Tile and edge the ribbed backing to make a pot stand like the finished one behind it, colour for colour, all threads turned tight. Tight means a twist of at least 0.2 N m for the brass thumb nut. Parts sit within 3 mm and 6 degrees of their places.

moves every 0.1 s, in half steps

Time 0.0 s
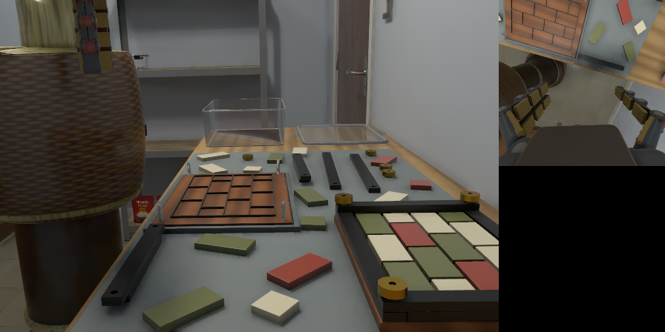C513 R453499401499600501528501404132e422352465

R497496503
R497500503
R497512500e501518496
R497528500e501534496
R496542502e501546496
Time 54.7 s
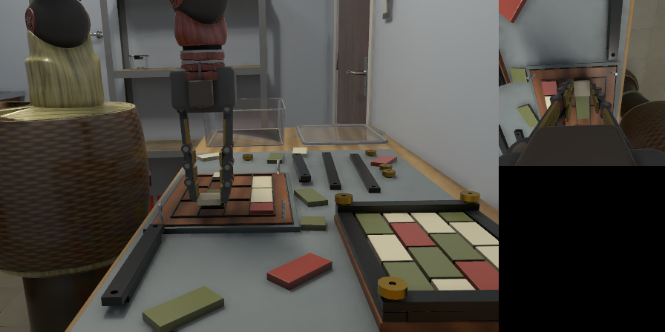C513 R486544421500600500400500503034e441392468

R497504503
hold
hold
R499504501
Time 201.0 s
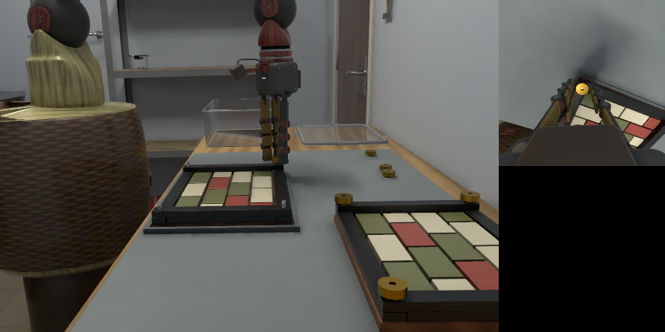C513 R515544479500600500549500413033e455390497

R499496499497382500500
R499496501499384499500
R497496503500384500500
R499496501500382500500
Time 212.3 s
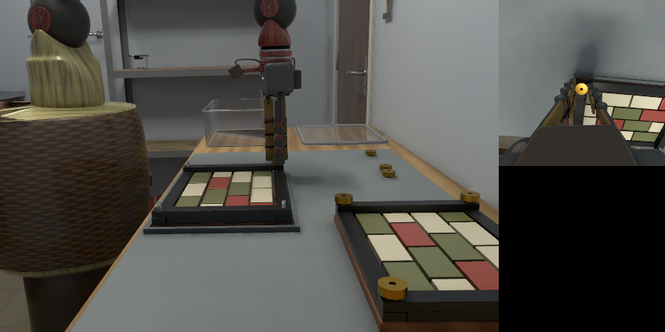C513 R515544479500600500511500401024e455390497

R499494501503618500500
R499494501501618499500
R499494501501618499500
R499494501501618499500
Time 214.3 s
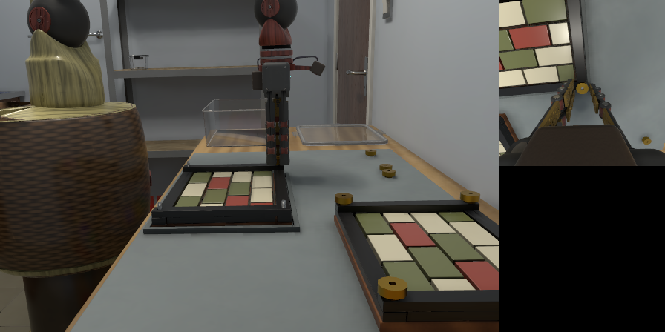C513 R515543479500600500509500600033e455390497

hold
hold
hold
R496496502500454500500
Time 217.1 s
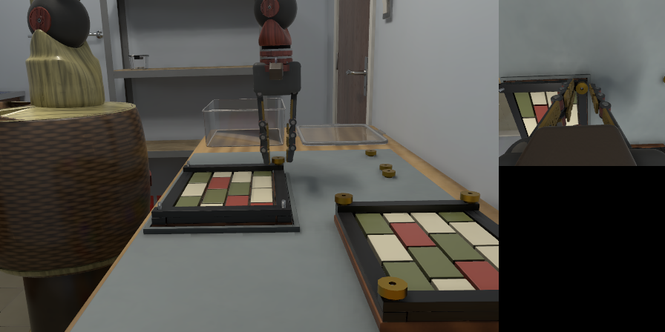C513 R515544479500600500600500508033e455390497

R499496501499382499500
R497498503499382499500
R497498503499390501500
R497496500499430501500
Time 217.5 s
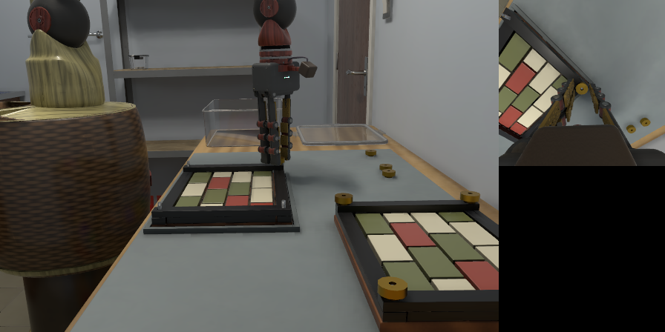C513 R515544479500600500562500578033e455390497

R499496501500472500500
hold
R496496502500500500480
R497496500
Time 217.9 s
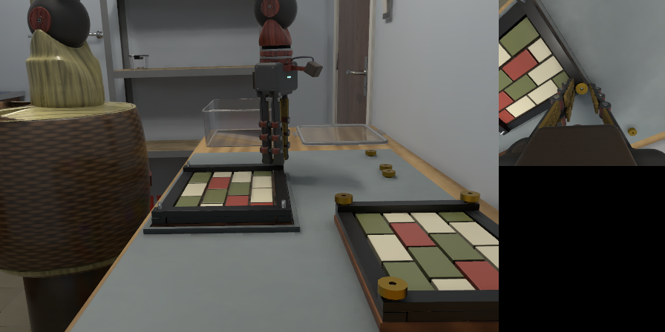C513 R515543479500600500552500585033e455390497

hold
hold
Re510494498
hold
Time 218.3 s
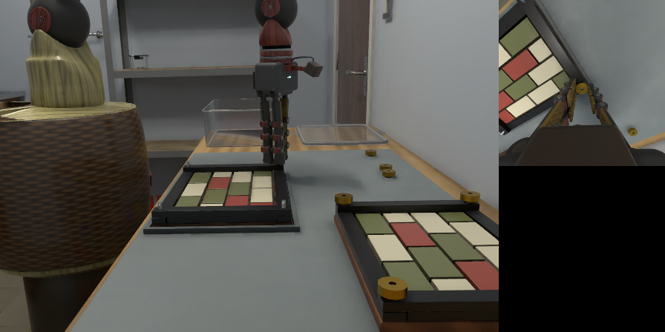C513 R515544479500600500552500585025e456390497

hold
hold
hold
hold
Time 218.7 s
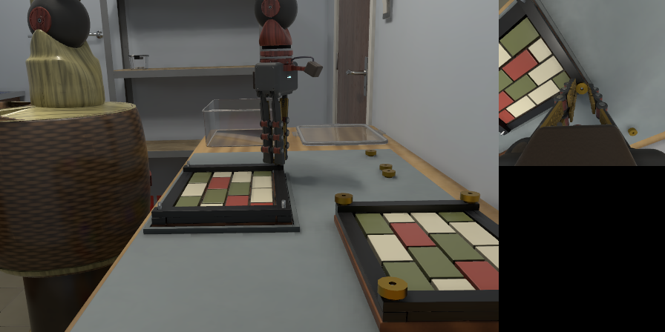C513 R515544479500600500552500585024e456389497

R497496500500508500500
R497496500500546500500
R497496500500588500500
R497496500501612499500
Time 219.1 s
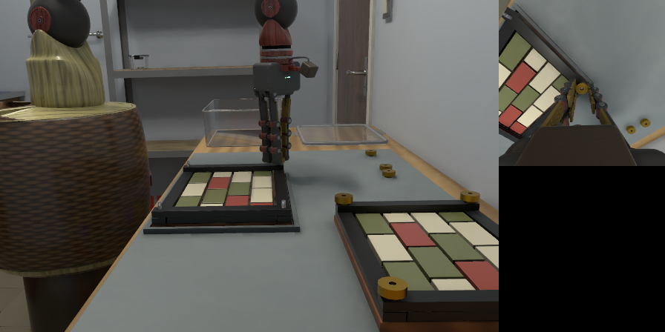C513 R515544479500600500569500573024e456390497

R497496500501618499500
R499496501501618499500
R499496501500618500500
R499496501501618499500
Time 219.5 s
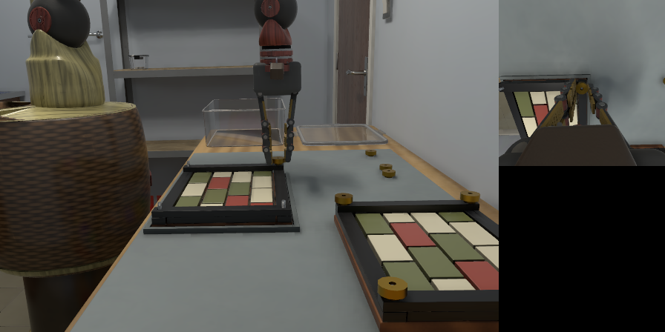C513 R515544479500600500599500489024e456390497

R499496501501618499500
R499496501501618499500
R499496501500618500500
R499496501500618500500
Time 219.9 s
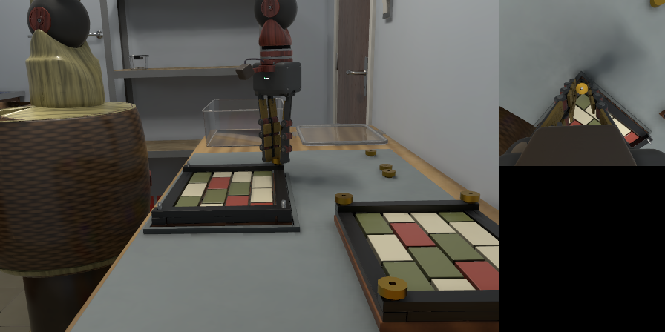C513 R515544479500600500567500425024e456390497

R497496500501618499500
R497496500501618499500
R497496500501618499500
R499496501501618499500
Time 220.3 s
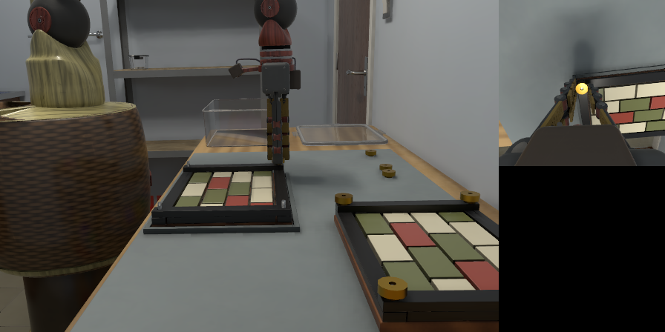C513 R515544479500600500479500402024e456390497

R497496500501618499500
R497496500501618499500
R497496500501618499500
R497496500501618499500
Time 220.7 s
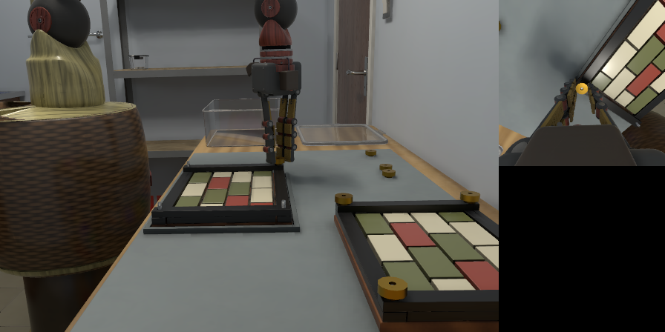C513 R515544479500600500420500441024e456390497

R497496500501618499500
R497496500501618499500
R497496500501618499500
R497494500501618499500
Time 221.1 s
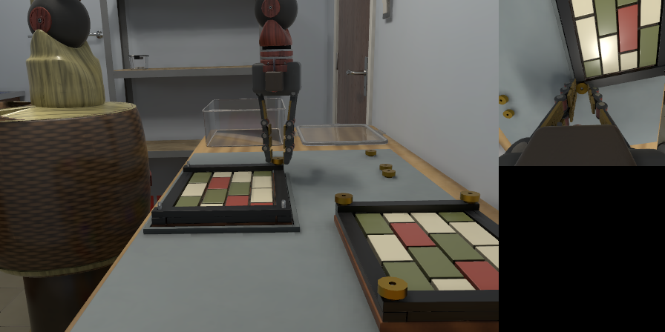C513 R515544479500600500404499529024e456390497

R497494500500618500500
R497494500500618500500
R497494500500618500500
R497494500500618500500
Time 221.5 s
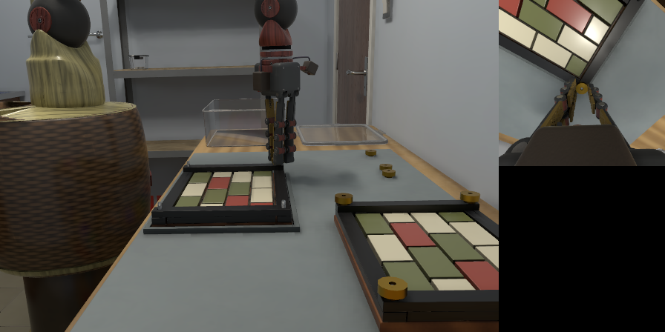C513 R515544479500600500457500590024e456390497

R497494500500612500510
R497494500500574500509
R499494501499532499500
hold
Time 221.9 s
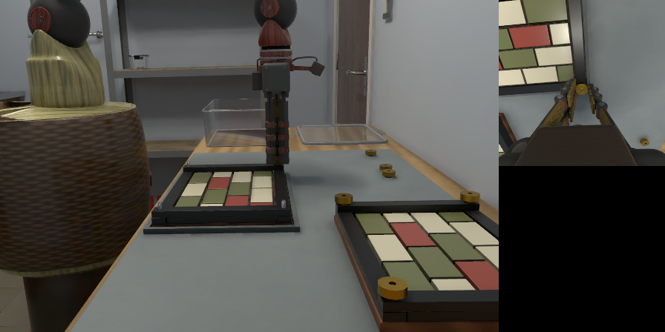C513 R515544479500600500507500600024e456390497

hold
hold
hold
hold
R501480501500496500509
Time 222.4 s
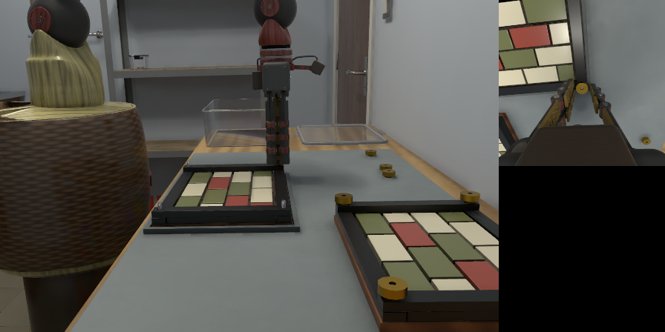C513 R515543479500600500508500600033e455389497

R511462500500488500500
R535456500500476500500
R554468501500466500500
R571478501500462500500
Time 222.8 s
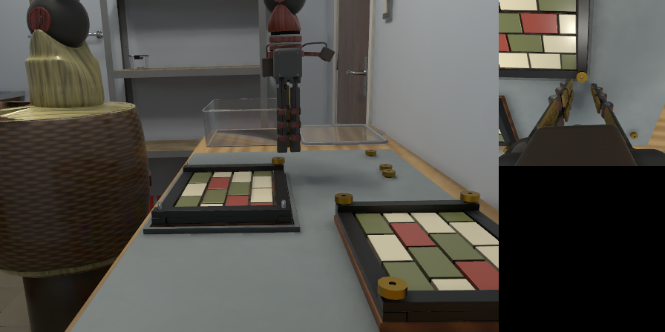C513 R520537479500600500497500600039e455388498

R575484499500460500500
R575488499500460500500
R572492499500460500500
R571494501500460500500
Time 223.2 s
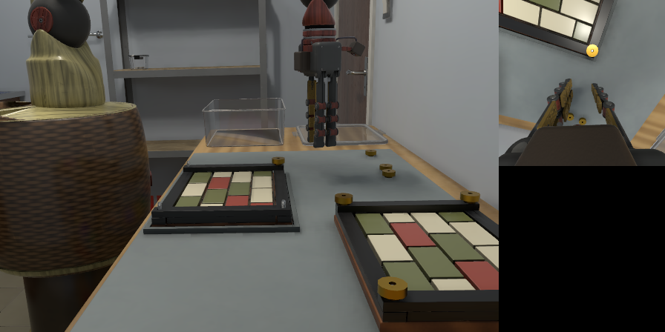C513 R538535479499600500466500594042e464393498

R571496501500460497500
R572500499500462497500
R572502499500462497500
R572508499499460499500
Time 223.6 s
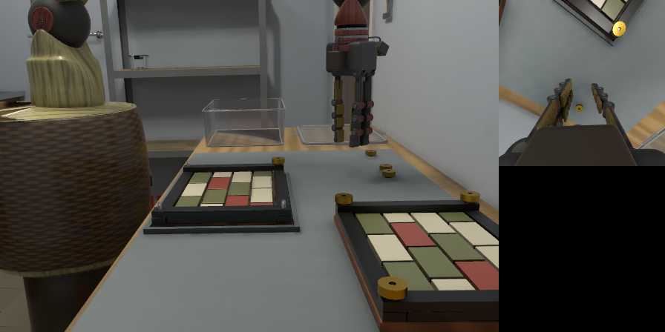C513 R553536478499600500441500581042e473400497

R572510499499460499500
R568518501500462500500
R564522499500462497500
R547530500500468497500
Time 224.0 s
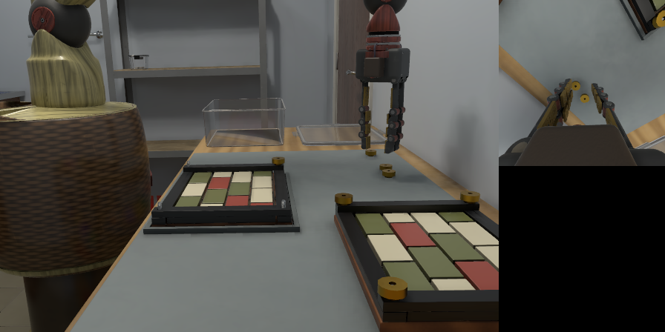C513 R568540478499600500421499561042e483410496

R527530501500476497500
R507524501
R499512501
R497504500
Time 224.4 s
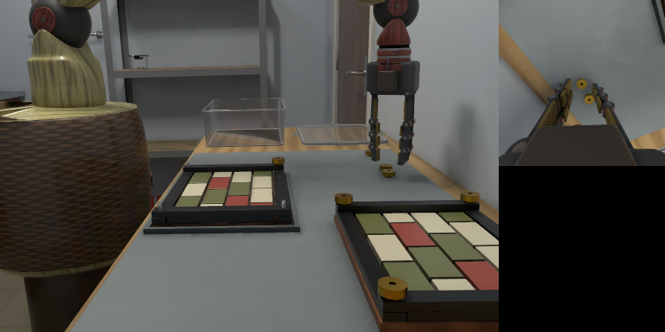C513 R572545478500600500415500552042e486415496

hold
R499498501500500500500
hold
hold
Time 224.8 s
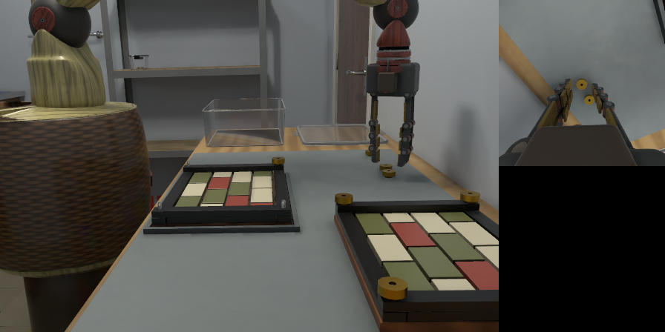C513 R572546478500600500415500552042e487416496

hold
R497498500500484500500
R497502500500470500500
R499506501499462499500
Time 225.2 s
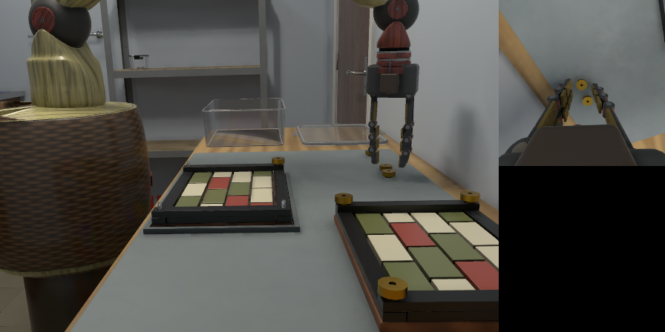C513 R572547478500600500409500540042e487416496

R499508501499466499500
R497516503500478500500
R496522502
R497522500
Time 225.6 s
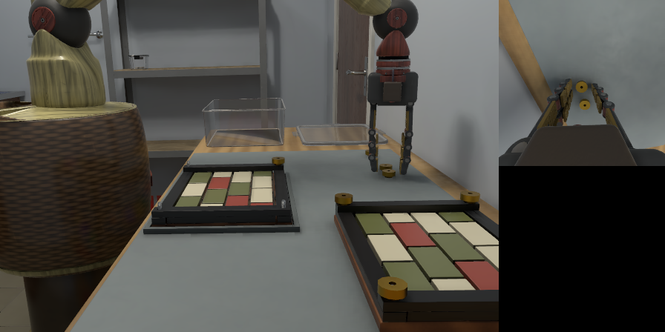C513 R572551478500600500404500528042e488418496

R499512501
R499502501
hold
R497494500499500499471
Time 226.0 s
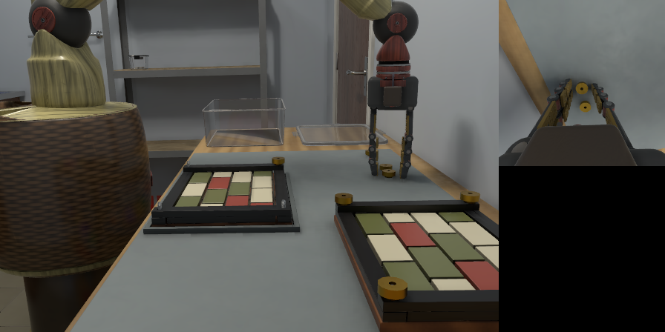C513 R572552478500600500404500528042e489420496

hold
hold
hold
hold
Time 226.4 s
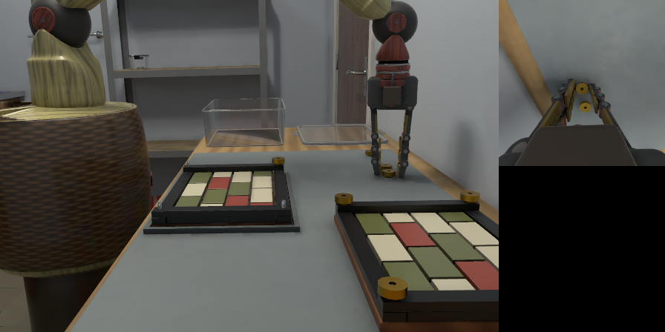C513 R572552478500600500404500528028e489419496

hold
hold
hold
hold
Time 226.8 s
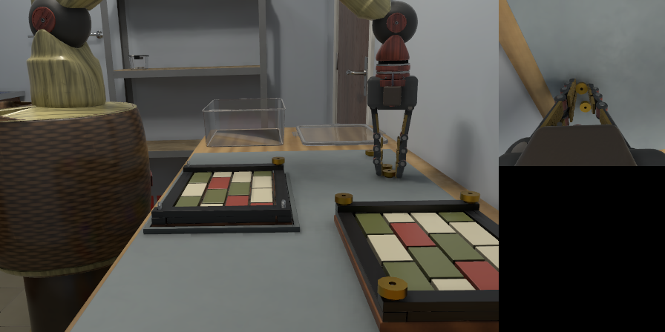C513 R572552478500600500404500528024e489419496

hold
hold
hold
R496478499500498500500
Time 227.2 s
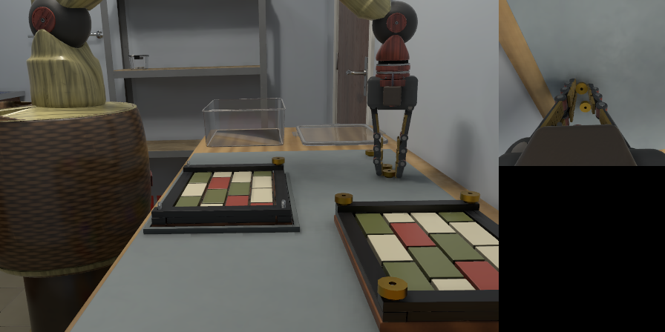C513 R572552478500600500404500528024e489419496

R490458493500494500500
R475438477500486500500
R456434459500480500500
R442440440500474500500
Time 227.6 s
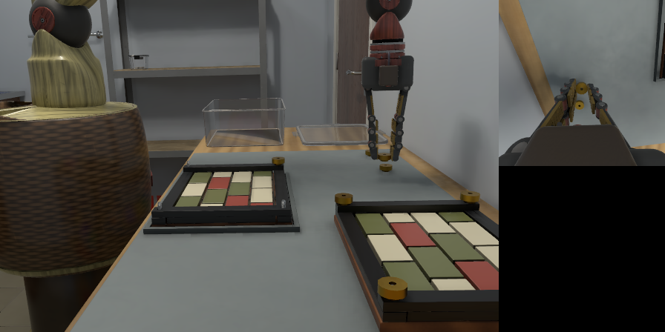C513 R566541472501600500402501517023e483412494

R430454429501472501500
R426468424500472503500
R425474422499472501500
R427478420499472501500
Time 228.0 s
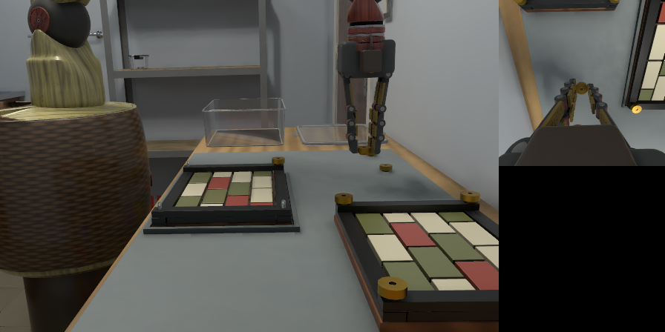C513 R552535456501600500400501497023e473403487

R424482420499472501500
R423486419499472501500
R423490419499472501500
R423494419499472501500
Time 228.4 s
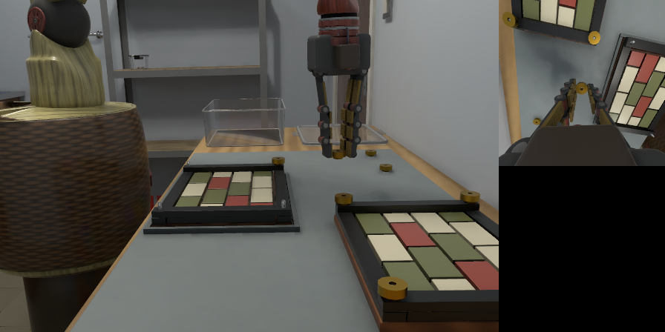C513 R537533439500600501403501477023e464398479

R424496420499470501500
R424500420499470501500
R424504420497472500500
R427510423497474500500
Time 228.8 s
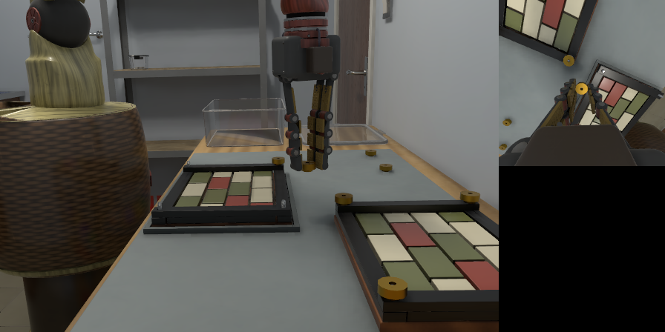C513 R521534422501600500409501458023e457397472

R433516431499476501500
R452522452499482501500
R472524471499488501500
R488516489
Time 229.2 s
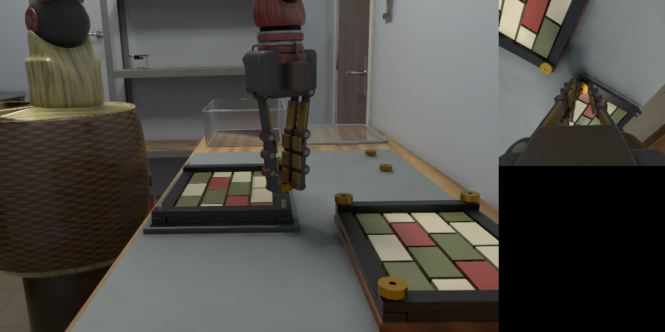C513 R513539413500600501415500448023e454399465

R496508499
R497502503
R497500503
hold
hold
